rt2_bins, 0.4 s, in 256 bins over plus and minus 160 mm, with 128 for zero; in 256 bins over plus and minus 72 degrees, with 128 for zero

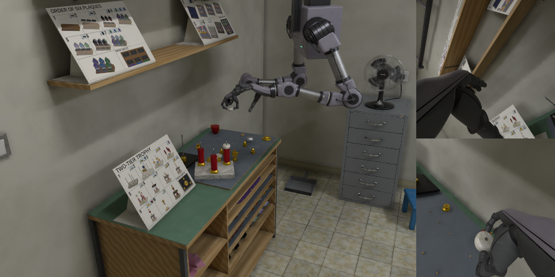R 431 -301 191, 3 14 -99, 97 -24 0, 21, tips 15 22 108, 23 71 109, 5 44 63, -12 43 56, -28 39 51. L 420 286 427, 76 4 -65, -65 20 -73, 96, tips 15 12 123, 26 -105 124, 5 -106 125, -16 -106 122, -40 -102 103. Base. Camera 628 2062 975, -2 -92 -38, -100 4 -4

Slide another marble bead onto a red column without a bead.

0 128 128 128 128 128 128 239 128 128 128 128 128 128 128 128 128 128 128 128 128 128 128 128 128 128 128 128 128 0 128 128 128 128 128 128 128 128 128 128 128 128 128 128 128 141 153 135
